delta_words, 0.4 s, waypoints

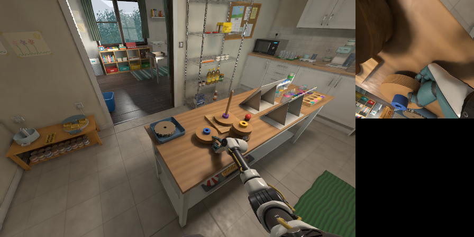R 248 662 633, -51 11 85, 6 99 -10, 15, tips 15 24 124, 15 65 125, 7 44 67, -10 40 60, -21 39 54. Base. Head -20 36. Camera 706, 0 60 80, 100 0 0

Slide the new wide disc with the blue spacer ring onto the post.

R right 1 up 33 tipaway 2 tipleft 1 close 15t501517495i503484495m500500497r500501498l500501498 B500500500
